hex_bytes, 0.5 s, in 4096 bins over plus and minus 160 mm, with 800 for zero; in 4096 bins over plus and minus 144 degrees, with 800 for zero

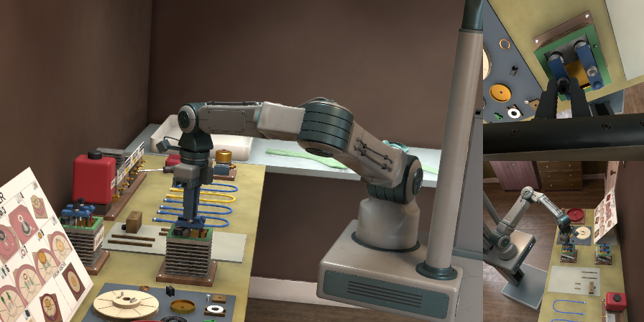R -76 551 1699, 0 100 0, 40 0 92, 15. Base. Camera 1533, 2 24 97, 100 -8 0

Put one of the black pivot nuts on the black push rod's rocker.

8057FA802800801877C3A800800800
